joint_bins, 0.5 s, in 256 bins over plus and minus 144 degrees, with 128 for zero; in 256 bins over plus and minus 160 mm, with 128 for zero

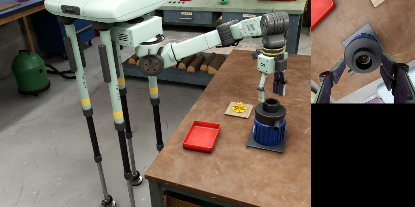R joints -38 106 72 79 78 107 156, 785 -37 194, 5 -1 -100, 38 93 1, 70. Torso joints 619. Base. Camera 1107 -1028 752, -56 66 -50, 79 61 -8

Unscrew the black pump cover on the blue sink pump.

128 127 131 128 127 126 129 148 127 128 128 128
